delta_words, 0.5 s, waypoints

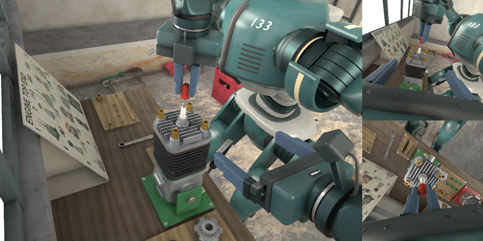R 29 298 469, 0 100 3, 95 1 -31, 18. L 131 294 298, -44 26 86, 89 0 46, 110. Base. Camera 1366, 4 63 78, 100 -6 0

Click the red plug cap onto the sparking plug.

R down 11 tipnear 1 close 6 L right 0 tipaway 0 B500500500
